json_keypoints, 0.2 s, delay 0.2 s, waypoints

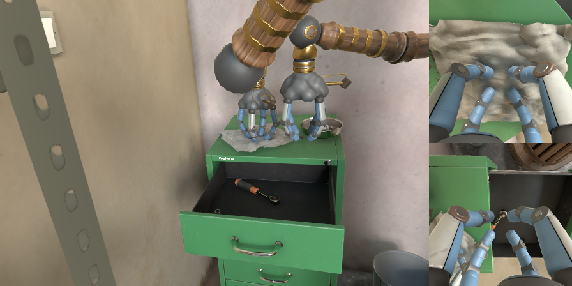R 515 59 949, 0 0 -100, -10 100 0, 40, tips 0 -29 178, 30 0 178, 0 30 179, -30 0 179. L 760 70 868, 0 1 -100, -66 75 0, 43, tips 0 32 178, 31 0 178, 0 -30 178, -32 0 178. Camera -195 620 1297, 86 -34 -38, -40 -91 -10
{"right": {"points": [515.2, 58.6, 1069.3, 518.2, 29.0, 949.3, 512.4, 88.3, 949.3], "thumb": [0.0, -29.4, 178.4], "index": [30.1, 0.3, 178.5], "middle": [0.1, 29.8, 178.8], "ring": [-29.5, 0.3, 179.0]}, "left": {"points": [759.0, 69.0, 987.9, 738.8, 93.2, 868.0, 780.2, 46.1, 867.9], "thumb": [0.0, 32.1, 178.2], "index": [30.9, 0.1, 178.0], "middle": [-0.4, -30.2, 178.2], "ring": [-31.7, 0.0, 178.3]}}

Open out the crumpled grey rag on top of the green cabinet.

{"right": {"points": [516.0, 58.9, 1069.2, 518.3, 29.2, 949.2, 512.8, 88.7, 949.2], "thumb": [0.0, -29.5, 178.4], "index": [30.2, 0.3, 178.5], "middle": [0.1, 30.0, 178.7], "ring": [-29.7, 0.3, 179.0]}, "left": {"points": [759.1, 70.1, 984.9, 731.3, 107.3, 865.0, 786.6, 32.9, 864.9], "thumb": [0.0, 49.7, 179.2], "index": [49.4, 0.5, 179.1], "middle": [0.6, -46.8, 179.2], "ring": [-49.5, 0.2, 179.3]}}
